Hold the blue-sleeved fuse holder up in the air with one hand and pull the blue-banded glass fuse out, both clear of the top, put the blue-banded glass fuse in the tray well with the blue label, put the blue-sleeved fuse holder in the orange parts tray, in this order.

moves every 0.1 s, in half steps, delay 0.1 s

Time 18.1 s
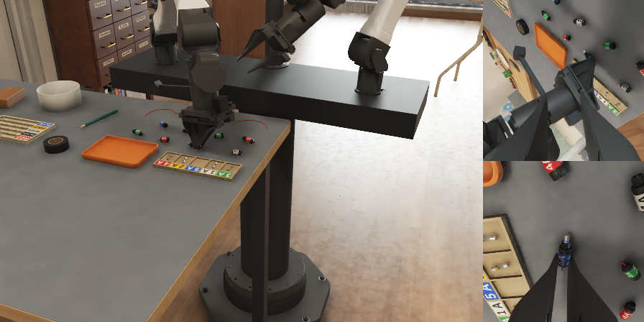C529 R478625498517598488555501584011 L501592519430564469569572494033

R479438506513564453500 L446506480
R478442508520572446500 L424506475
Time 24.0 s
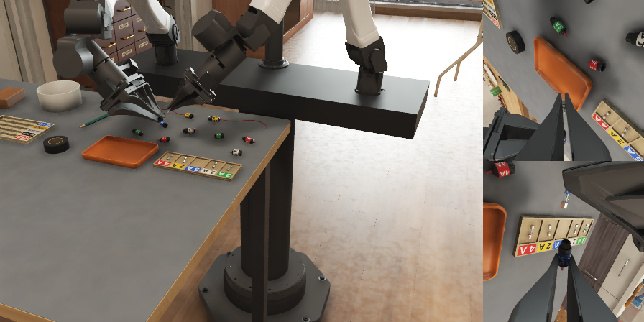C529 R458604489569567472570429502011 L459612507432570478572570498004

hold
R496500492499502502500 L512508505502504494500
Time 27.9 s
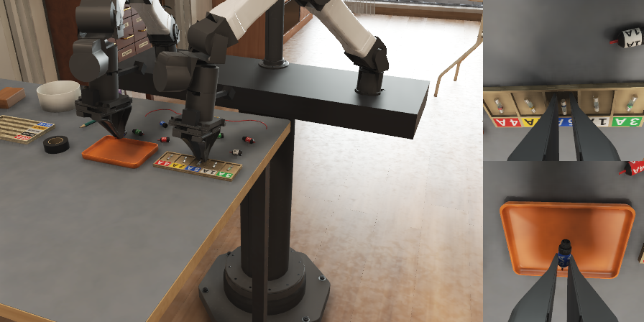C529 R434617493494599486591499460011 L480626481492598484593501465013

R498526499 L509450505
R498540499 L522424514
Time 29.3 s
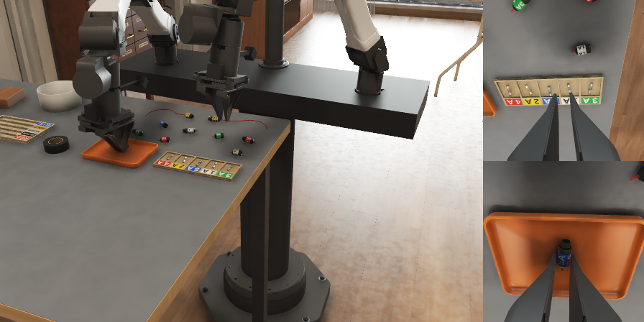C529 R434625493494599486592500460020 L492607489492598483593502464013

hold
R497496500
R497480503
R500456513
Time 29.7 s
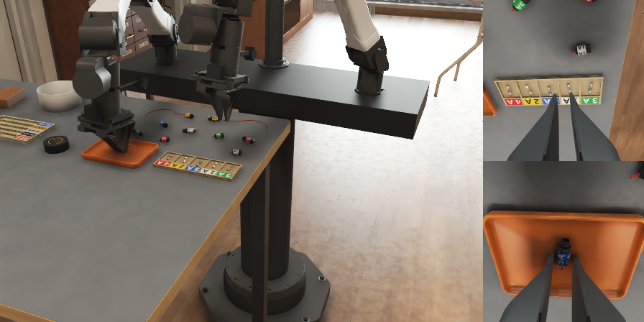C529 R434625493494599485592499460020 L492607489492598483593502464013

R501428527
R504410548
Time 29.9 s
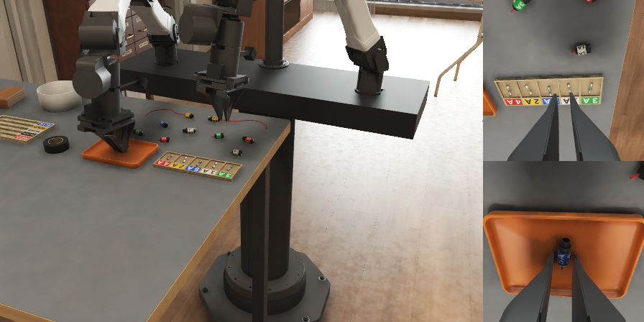C529 R434624493494599485592499460020 L492607489492598483593502464013

R506410570
R508422580
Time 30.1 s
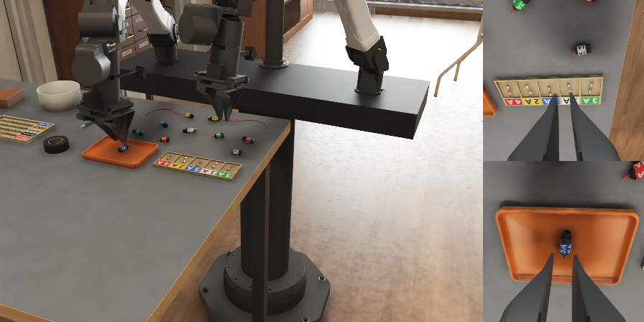C529 R434617494494598483592499460020 L492607489492598483593502464013

R506442576
R503462558
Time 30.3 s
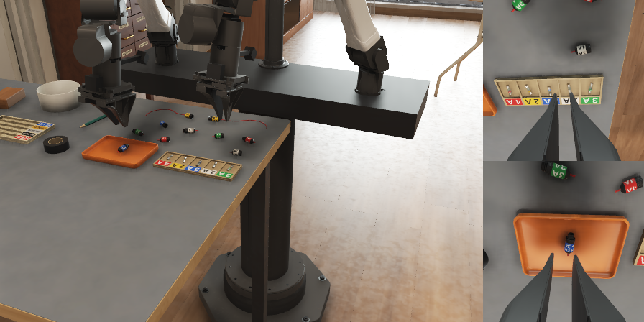C529 R435611500494599484592499460020 L492607489492598483593502464013

hold
hold
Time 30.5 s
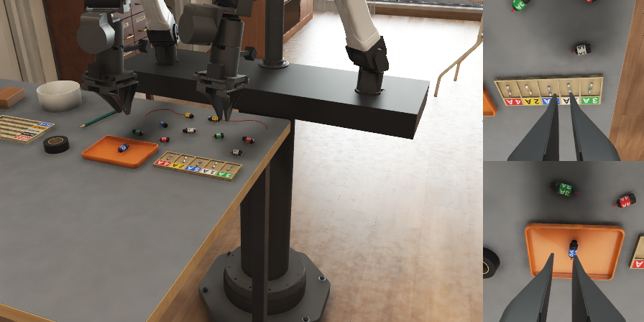C529 R436607505494599485592499460020 L492607489492598483593502464013

hold
hold
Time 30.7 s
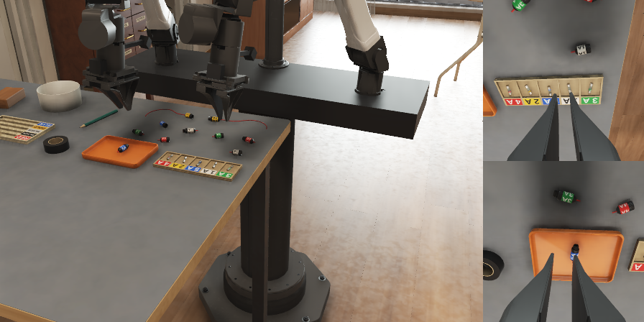C529 R436606507494599485592499460020 L492607489492598483593502464013

R499496502
hold
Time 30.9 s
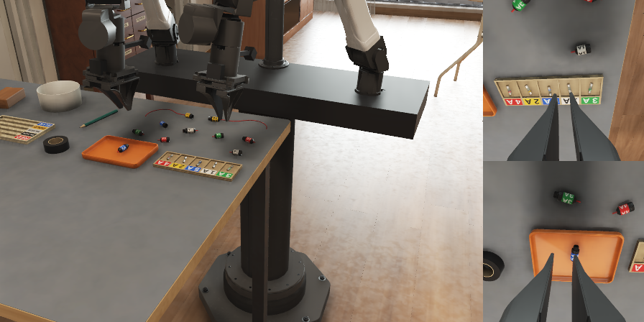C529 R436606507494599485592499460020 L492607489492598483593502464013

hold
hold
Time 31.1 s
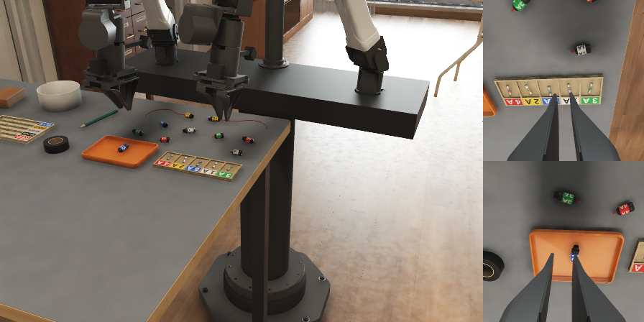C529 R436606507494599485592499460020 L492607489492598483593502464013

hold
hold
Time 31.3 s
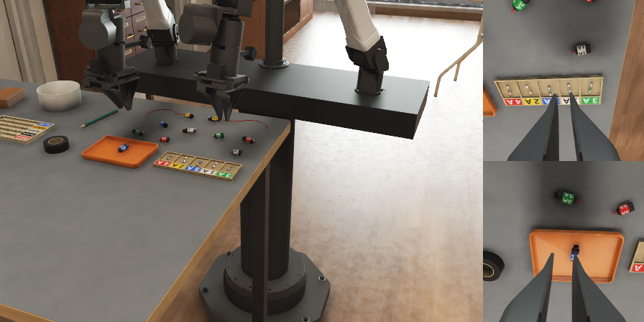C529 R436606507494599485592499460020 L492607489492598483593502464013

hold
hold
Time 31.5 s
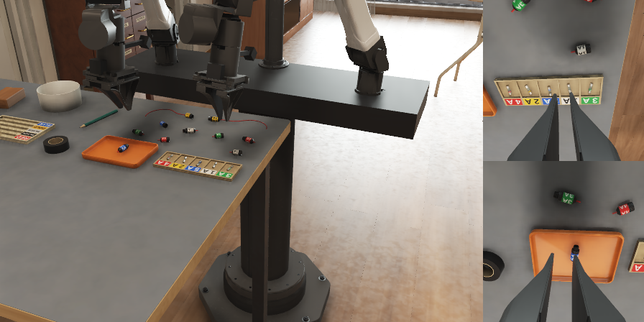C529 R436606507494599485592499460020 L492607489492598483593502464013

done
